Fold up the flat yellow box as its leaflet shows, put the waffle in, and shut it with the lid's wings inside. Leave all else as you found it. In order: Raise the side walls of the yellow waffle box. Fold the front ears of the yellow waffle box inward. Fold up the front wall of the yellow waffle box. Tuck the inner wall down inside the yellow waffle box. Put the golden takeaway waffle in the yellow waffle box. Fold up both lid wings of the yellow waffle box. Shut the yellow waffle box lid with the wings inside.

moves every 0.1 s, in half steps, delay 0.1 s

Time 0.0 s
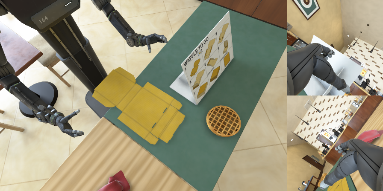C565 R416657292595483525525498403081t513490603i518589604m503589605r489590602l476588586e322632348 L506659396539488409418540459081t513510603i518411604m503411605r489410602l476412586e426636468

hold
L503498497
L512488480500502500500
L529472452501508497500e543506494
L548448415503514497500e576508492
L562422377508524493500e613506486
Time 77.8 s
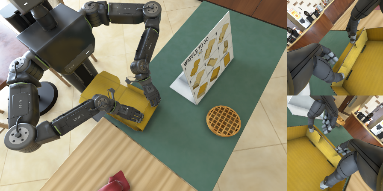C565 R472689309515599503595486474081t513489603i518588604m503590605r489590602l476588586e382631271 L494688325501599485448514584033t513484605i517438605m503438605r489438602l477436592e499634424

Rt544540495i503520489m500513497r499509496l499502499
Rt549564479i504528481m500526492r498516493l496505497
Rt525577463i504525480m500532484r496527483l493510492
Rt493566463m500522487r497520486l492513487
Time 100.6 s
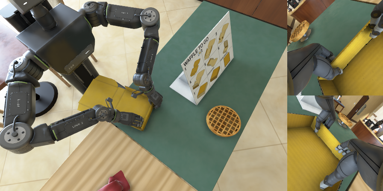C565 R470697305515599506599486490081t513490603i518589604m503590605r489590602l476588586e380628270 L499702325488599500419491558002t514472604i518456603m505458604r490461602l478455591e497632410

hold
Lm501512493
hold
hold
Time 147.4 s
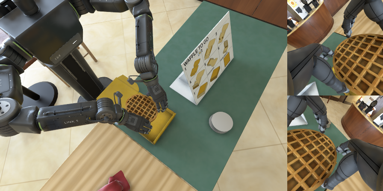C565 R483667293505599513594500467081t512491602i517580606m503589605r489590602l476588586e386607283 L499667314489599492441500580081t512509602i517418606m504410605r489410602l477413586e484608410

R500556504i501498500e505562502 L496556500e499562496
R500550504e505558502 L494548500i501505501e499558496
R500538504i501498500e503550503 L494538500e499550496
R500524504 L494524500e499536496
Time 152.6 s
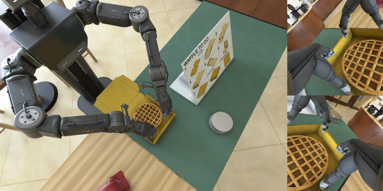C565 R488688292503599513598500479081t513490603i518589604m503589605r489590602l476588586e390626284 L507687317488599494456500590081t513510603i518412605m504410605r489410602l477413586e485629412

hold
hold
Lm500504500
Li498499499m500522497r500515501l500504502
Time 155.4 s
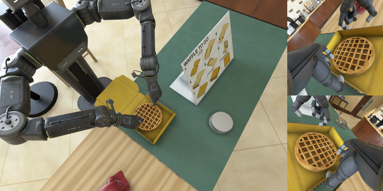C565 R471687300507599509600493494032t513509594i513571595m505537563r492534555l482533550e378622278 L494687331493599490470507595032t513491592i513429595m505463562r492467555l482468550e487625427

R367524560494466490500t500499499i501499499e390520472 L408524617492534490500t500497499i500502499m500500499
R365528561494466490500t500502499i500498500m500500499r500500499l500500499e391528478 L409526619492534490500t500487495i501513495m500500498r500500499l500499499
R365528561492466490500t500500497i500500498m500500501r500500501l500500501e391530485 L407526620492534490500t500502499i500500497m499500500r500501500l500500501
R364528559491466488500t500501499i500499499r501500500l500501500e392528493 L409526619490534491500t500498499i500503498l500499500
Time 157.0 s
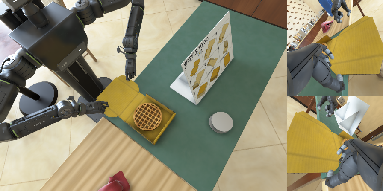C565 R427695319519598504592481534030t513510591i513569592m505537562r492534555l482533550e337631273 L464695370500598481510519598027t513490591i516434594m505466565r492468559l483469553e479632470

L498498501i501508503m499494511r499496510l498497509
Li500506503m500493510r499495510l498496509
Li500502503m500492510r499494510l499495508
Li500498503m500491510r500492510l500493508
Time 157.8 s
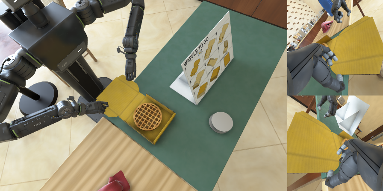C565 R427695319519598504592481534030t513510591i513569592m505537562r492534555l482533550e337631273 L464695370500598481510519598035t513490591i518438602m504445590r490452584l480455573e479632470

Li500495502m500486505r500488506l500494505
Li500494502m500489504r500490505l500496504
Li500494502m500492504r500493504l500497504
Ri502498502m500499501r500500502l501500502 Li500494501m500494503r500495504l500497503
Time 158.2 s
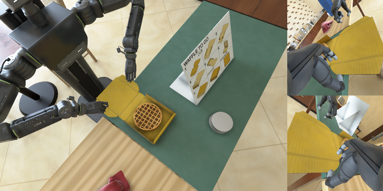C565 R427695319519598504592481534030t513510591i513569592m505537562r492534555l482533550e337631273 L464695370500598481510519598048t513490591i518430606m504429597r490437592l480448580e479632470

Rm500501503r500500503 Li500494501m500495503r500495504l500496503
Rm499501503r499500503l499500502 Li500493500m499495503r500495503l500496503
Ri502498501m499501503r499500503l499500502 Li500494500m499495503r500495503l500496503
Ri502498501m499501503r499500503l499500502 Li500494500m500495503r500495503l500497503
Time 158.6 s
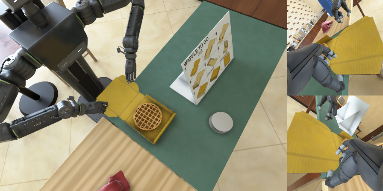C565 R427695319519598504592481534029t513510591i515567594m505537565r491534558l482533552e337631273 L464695370500598481510519598054t513490591i518423606m504423601r490432596l480444583e479632470

Rm500501503r499501503l500500502 Li500494500m500495502r500496503l500496502
Ri502498501m500501503r499501503l500500503 Li500494499m500495502r500495502l500496502
Ri501498501m500501503r499501503 Li500493498m500494502r500495502l500496502
Rm500501503r500501503l500501503 Lm500494502r500495502l500496502
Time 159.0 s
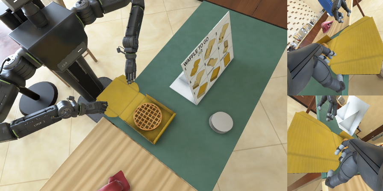C565 R427695319519598504592481534029t513510591i517565595m504538568r490534562l481533555e337631273 L464695370500598481510519598061t513490591i518416606m503416604r490426599l480439586e479632470

Ri500498501m500501503r500501503l500501503 Lm500495501r500495502l500496502
Ri500498501m500502503r500501503 Lr500495501l500495501
Ri500498501m500502503r500501503l500501503 Lr499494501l500495501
Ri500498501m500502503r500501503 Lr499494501l499495501
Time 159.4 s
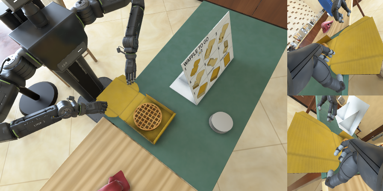C565 R427695319519598504592481534028t513510591i518562596m504540572r490535566l481534558e337631273 L464695370500598481510519598066t513490591i518411604m503411605r490419602l480433589e479632470

Ri500498501m500502503r500501503l500501503 Lr499494501l499496501
R498502501i500498501m500502503r500502503 L498502501r500494500l499495500
R499518503i500498501m500502503r500502503l500501503 L495518498500502500500l500495500
R502536506501498502500i500498501m500502503r500502503 L493536494l500495500
R503552507501496502500i500498501m500502503r500502503l500501503 L491552493503502501500l500496500
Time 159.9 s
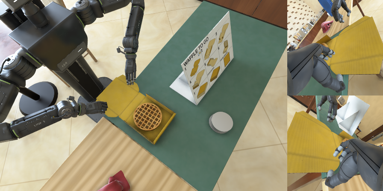C565 R427696319519598504592481534028t513510591i518559598m504543577r490538570l481535562e338632273 L464696370500598481510519598066t513490591i518411604m503410605r489411602l479425589e479633469

R504556509500494500500i500498501m500502503r500502503l500502503 L490556491500502500500l499495499
R502548506502494489500m500503503r500502503 L492548495489504500500l499495499
R498536505507494474500m500503503r500502503l500502503 L493536498474506499500l499495499
R495528504510494464500i500501501m500503503r500502503 L495528504464508501500l499496499
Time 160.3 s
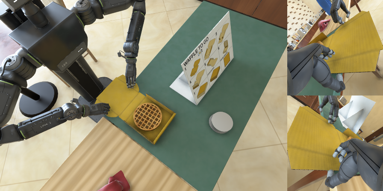C565 R428705320520598506591479536029t513510591i518557599m504545580r490540574l481537566e339638273 L463705368500598479512521597066t513490591i518411604m503410605r490410602l478419589e480638467

R493524505511494461500m500503503r500502503l499502502 L493524505460506501500l499494497
R498520507507506474500i499501501m500503503r500502503l499502502 L491518499470494501500
R505516509503520486500i499500501m500503503r500503503l499502502 L490510491485480499500
R513512512499532498500i500498501m500503503r500503503l499502502 L493504483496468500500l499498499
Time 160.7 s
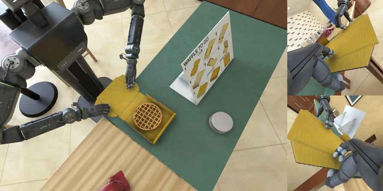C565 R428707321538592511585460535031t513510591i517558598m504549584r490542578l480539568e331648276 L462708367499592461513539591066t513490591i518411604m503410605r490410602l477414587e475648473

R520510514497536503500i501497501m500503502r500503503l499502502 L495498481502464499500
R520506512497530514500i501498501m500503502r500503503l499502502 L500494483511470500500
R516502509496520523500i501498501m500503502r500503503l499502502 L499488487520480503500
R513498506497510531500i500499501m500504502r500503502l499502502 L500486489529490504500
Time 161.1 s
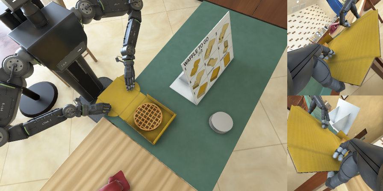C565 R430707323538593504590462521031t512509592i518553595m504553587r490546581l479542571e333653277 L461708365506593463497537593067t512490591i518411604m503410605r490410602l476412586e473655472

R508494505497504536500m500504502r500503502l499502502 L496484491534496506500
R507488508496498540500i500504502m500504502r500503502l499502502 L491482488539502506500
R506484510496494545500m500504502r500503502l499503502 L489478487543506507500
R508480516495494547500 L484478487545508506500m500502501
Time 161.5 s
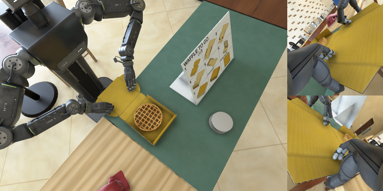C565 R431706323521598502596479519033t512509592i517550594m504557590r490550584l478544573e342649274 L461706364504598480493520598068t511491591i518411604m503409604r490410602l476412586e477652466

R512480519494496545500e593460490 L483482483546506508500m501503502
R515480522494500541500e592464494 L479484480542502507500i501501500m503505503
R516482524497502536500i500504502m499504502r500504502l500503502 L476488477537498507500t502499499m505505504
R514484520497504525500t503502500i499504502 L478494483527498504500
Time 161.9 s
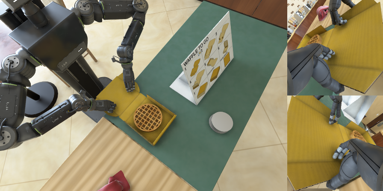C565 R432704325500600500598500521036t509508592i518553596m504559590r490551585l477546574e352645273 L460703363500600498495502600069t511492592i518411604m500410604r489410602l476412586e481650458

R508490516t503502499m500504502
Ri500501501m500504502r500504502l500502501
Ri500500501m500504501r500504502
Rm500504501r500504502l501501501
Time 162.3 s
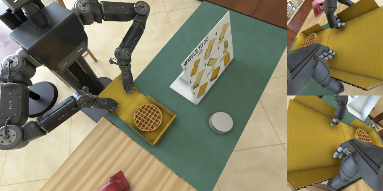C565 R433703327490599499598510519041t508507592i517556597m504565593r490556587l477549576e359643274 L458701361499600507493493600067t511492592i518412604m501413607r489410602l476412586e483650451

Ri500501501m500504501r500504502
Ri500501501
R502496506499502503500m500502501r500502501l501501501 L493504498501498504500
R505496509500508506500i500501501m500501501r500502501 L492500495491490504500
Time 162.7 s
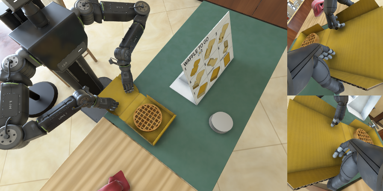C565 R433703327490599499598510519043t509507592i517557599m504569595r490561590l478550577e359643274 L458701360499600507493493599067t511492592i518411604m501413607r489410602l476412586e483650451

R508496510500512511500i500501501m500501501 L491498493479484506500
R511496511499516513500i500501501m500501501r500501501l501501501 L492494490472478505500i499500501m501495497
R509496512498514511500i500501501m500501501r500501501 L492490490465476505500m498495496
Ri500501501m500501501r500501501 L492490490464476501500i499500500m498496497
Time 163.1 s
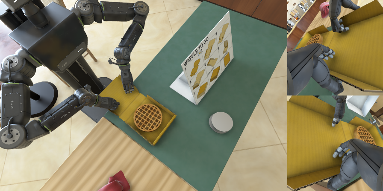C565 R435702328484599500598516513045t508507592i517559600m504570596r490562591l479551579e364643274 L458701359497600493482506598069t509492591i518411604m504411606r490410602l476412586e481653456

Ri500502501m500501501r500501501l501501501 L491490493461478500500m499499500
R500498506499502503500m500501501r500501501 L491492493463478497500i500498499
R500498504i500502501m500501501r500501501 L492492495461478498500
Rm500501501r500501501l500501501 L491492493461478498500m500501500
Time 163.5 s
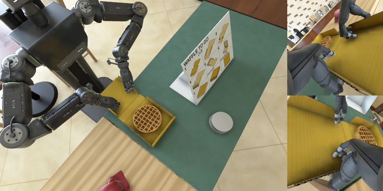C565 R435702328482598500598518511046t507507592i517561601m504572597r490563592l480552580e365643275 L457699357500596472470526592068t508492591i517414605m503410605r490410602l476412586e477658461

Rm500501501r500501501l500501501 L489496494465478499500
Ri500501501m500501501r500501501 L487502490471476496500
Ri501502501m500501501r500501501l500501501 L485508489475474497500e474554493
Ri500502501m500501501r500501501 L484512487479472495500
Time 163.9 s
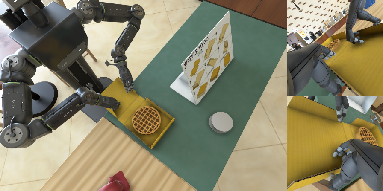C565 R435702328482598500598518511048t506507592i517562602m504573598r490565593l480554581e365643275 L457699356505591458461540583067t507492591i517414605m503411605r490410602l476412586e473663464

Rm500501501r500501501l501500501 L487510488481474496500
Ri500502501m500501501
Rm500502501r500501501 L494502496498494501500
Rr500501501l500501501 L497498499512506504500
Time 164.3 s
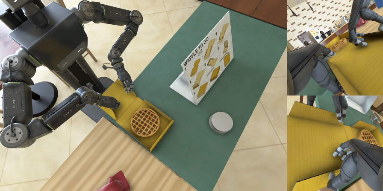C565 R435702329482598500598518510049t509508591i517564603m504575600r490566594l481554582e366643275 L456700354512587451452548574065t509490591i517414605m503411605r490410602l476412586e469671463

Ri500502501m500502501 L499496503522512507500
Rr500501501l499502501 L500494504527516509500
Rr500501501 L502494506530518510500
Ri499502500m500501501r500501501l499501501 L504494505530518510500
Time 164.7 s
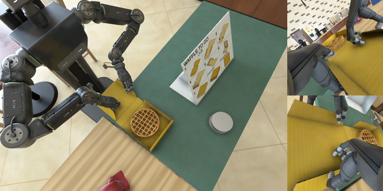C565 R435702329482598500598518510049t510509591i517565604m504577600r490567596l481555583e366643275 L456700355506591460455538581066t511491591i517414605m503411605r490410602l476412586e472668462

Ri499504500r500501501l500501501 L504496505533520508500
Ri499505500m500501501r500501501 L502498506534520506500
Rm500502501r500502501l500501501 L500500504538522504500
Ri501503500l500501501 L500502504540522504500
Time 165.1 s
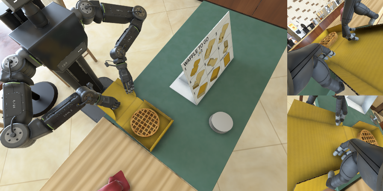C565 R435702329482598500598518510051t511509591i516568604m504578601r490569597l481557584e366643275 L457700356499597477463521590066t512491591i517414605m503410605r490410602l476412586e477661459

Ri501500501m500502501r500502501l500501501 L498504505542524503500
Rm500502501l500501501 L500504504542524503500
Rl500501501 L498504505541524501500
Rm500502501r500501501l500502501 L500506504541524501500e521470444
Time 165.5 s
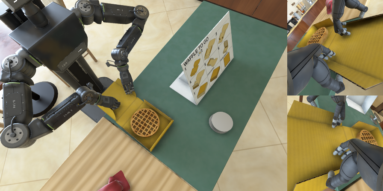C565 R435702329482598500598518510053t511509591i517569605m504580603r490571598l481558585e366643275 L457702358495600502477497597066t512491591i517414605m503410605r490410602l476412586e482655450

R498498501503502492500m500503500r500501501 L500504504533520502500
R498496501507504478500i500501500m500504500r500502501l500502501 L499502503522512502500
R497492499509508462500m500503500
R497490499510508453500i500502500r500502501 Lm501502502
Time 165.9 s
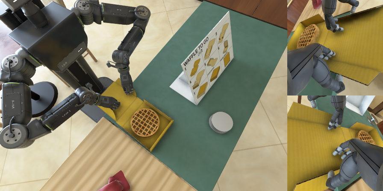C565 R435702329488599502599512509054t511509591i517569605m504583603r490572599l481560586e364643275 L457701358495599516485484597067t513491591i517414605m503409604r490410602l476412586e484652445

R498490501509512451500m500500501l500502501 Lm502503502
R499492503509516456500m500500501r500502501 Lm503505503
R500494504507518458500m500501501r500502501 Lm504506503
R502494506508520460500l500502501 Lm504507503
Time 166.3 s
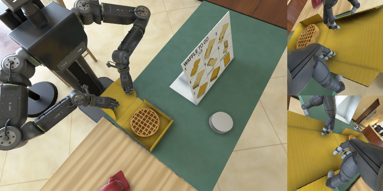C565 R436700329513599507599487502055t511509591i517570605m504584604r490575600l481562587e353648274 L457701358496599516485483597066t513490591i517413605m503409605r490410602l476412586e484652444

R502494506506522461500m500502500r500502500 Lm504507502
R502494506508522460500m500502500r500502500 Lm504507501
R503498507505524464500l499502500 Lm504507499
R504504509503526469500 Lm503505499
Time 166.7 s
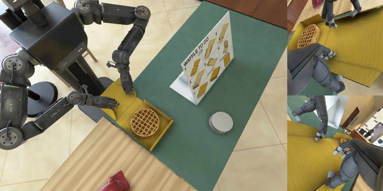C565 R437699329534594508594467490056t511510591i517570605m503586604r490577600l481564588e346655276 L457701358496599516485484597066t513490591i517413605m505411606r490410602l476412586e484652444

R507510512501528474500m500501501r500501501e504554522 Lm501503498
R507512512502528478500e512554525 L498506505m498500499
R507510512502524482500r500501501 Lm495498500
Rm500502500r500502500 Lm493496502
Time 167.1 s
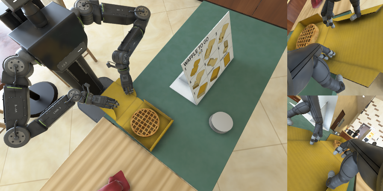C565 R439700330547588503586455477057t511509591i517570605m503587605r490578601l480566588e345663279 L457702359495598517485483597065t513490591i517413605m505412603r490410602l476412586e484652444

R501504504500510494500m500502500r500502500 Lm492500502
R501500502m500502500r500502500 Lm493501503
R501500502499502498500r500502500 Lm495500502
Lm498499502
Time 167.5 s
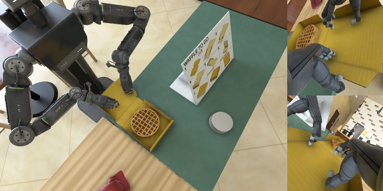C565 R439700331551586501583452472058t512510591i517570605m503589605r490581602l480566588e346668282 L456701359495599516486483597066t513490591i517413605m501412606r489410602l476412586e484652444

Rr500502500 Lm501497501
Lm504496500
Lm506495498
Lm507494497
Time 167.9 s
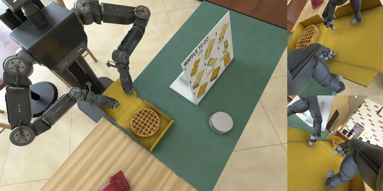C565 R439700331551586500583451472058t512510591i517570605m503589605r490583602l480566588e346668282 L457701359496599516485483597066t513490591i517412605m503411606r490410602l476412586e484652444

R500500500r500501500 Lm506493496
R499500498
Lm501495499
R500500500 Lm497498501
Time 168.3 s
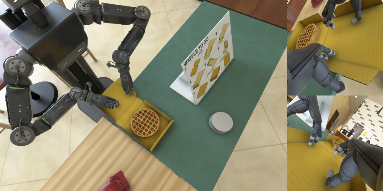C565 R440701331551586500583451472058t512510591i517570605m503589605r490583602l480566588e346668282 L457702359495598517485483597068t513490591i517412605m507407603r490410602l476412586e484652444

Lm493503504
Lm491508505
Lm490508505
R500500500500498500500 L503508503502500499500m491511504
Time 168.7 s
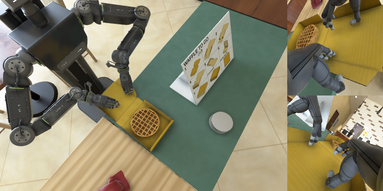C565 R439701331551586500583451472058t512510591i517570605m503589605r490583602l480566588e346668282 L456701358495599516486483598067t513490591i517412605m502409606r490410602l476412586e484652444

R497498497500490504500 L504508505497500499500m494511502
R493494494500480511500 L505508509493498498500m497510500
R493490492499472515500 L504506509490498497500m501503498
R490488491499468515500 L504502509486498497500m506497497
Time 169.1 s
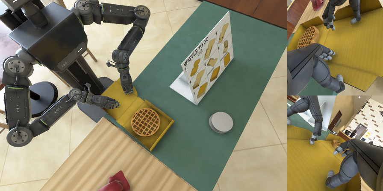C565 R439700330548588503586454477058t512510591i517570605m503589605r490583602l480566588e345666281 L457701359496599513486486598064t513490591i517412605m498415607r488411602l476412586e484652445

R488486492499468515500 L501498508485500495500m510492495
R487486490499468515500 L501494508481500496500m507493497
R484486487498470511500 L505490513473504498500m501498500
R480486482494472507500 L509484518465506499500m497501502
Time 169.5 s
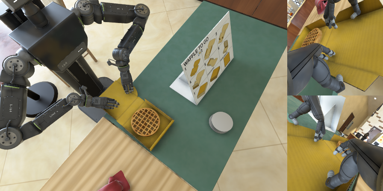C565 R437699329538592511592462495058t512510591i517570605m503589605r490583602l480566588e342655276 L458701360499600503486497599067t513490591i517412605m507408603r490410602l476412586e482653452

R477486479491474504500 L511478524456510498500
R474486478488476502500 L513476527454510498500
R476486477487476501500 L513476527452510499500
R477486479487476501500 L512476525454510498500
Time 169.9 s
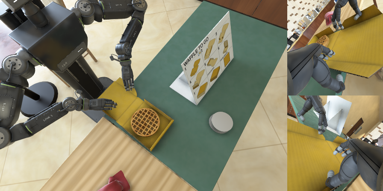C565 R434697326535593511593464508058t512510591i517570605m503589605r490583602l480566588e338650275 L459698362499598482490518598067t513490591i517412605m504410605r490410602l476412586e479652463

R483490485 L507482519465508499500
R490494491 L504490511
hold
L501500502
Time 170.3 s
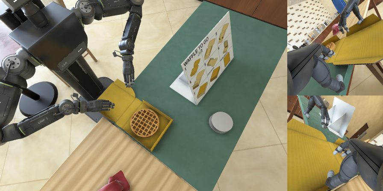C565 R431695323534593510592464518058t512510591i517570605m503589605r490583602l480566588e334644275 L461695364499594465495535593067t513490591i517412605m504410605r490410602l476412586e474649474

hold
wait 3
R497500503
hold
hold
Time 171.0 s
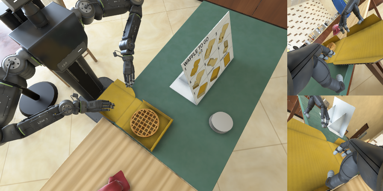C565 R431695323534593510592465518058t512510591i517570605m503589605r490583602l480566588e334644275 L461695364499594465495535593067t513490591i517412605m504410605r490410602l476412586e474649474

hold
hold
R490490491498496507500 L487512490507512497500
R481484479497492514500 L476526477515520494500
R468490467493480516500 L471538469520518490500
